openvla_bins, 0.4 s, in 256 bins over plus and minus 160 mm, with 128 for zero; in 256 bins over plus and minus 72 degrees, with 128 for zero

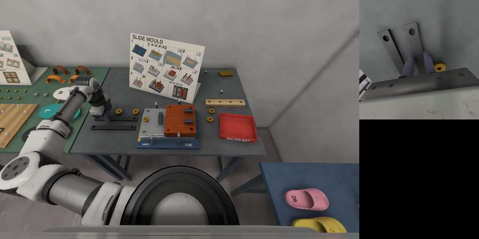R -376 -10 758, -2 58 81, 1 -81 58, 24. Base. Head 0 54. Camera 607, 0 -58 -81

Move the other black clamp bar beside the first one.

128 130 130 128 128 128 85 128 128 128 128 128
